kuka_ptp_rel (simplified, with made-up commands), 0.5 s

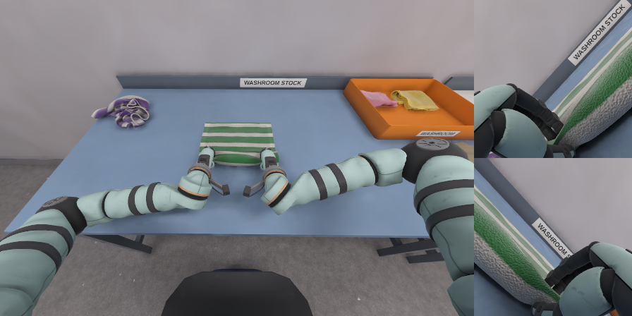R joints 83 47 -96 124 35 -113 150, 524 -94 824, 53 -1 -85, 85 -2 53, 14, tips 13 25 104, 18 52 106, 4 52 105. L joints 54 43 -63 123 18 -101 114, 531 89 825, 53 -1 -85, -85 2 -53, 14, tips 13 -25 105, 17 -51 105, 3 -52 105. Torso joints 172. Base. Head 0 40. Camera 189 0 1279, 61 0 -80, 0 -100 0

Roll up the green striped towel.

R: PTP_REL {A1 4.46, A2 2.36, A3 2.78, A4 -0.74, A5 9.84, A6 8.87, A7 -7.33}
R: GRIP(9.9)
L: PTP_REL {A1 2.96, A2 -0.12, A3 5.30, A4 -0.91, A5 15.67, A6 -2.05, A7 -4.19}
L: GRIP(10.6)
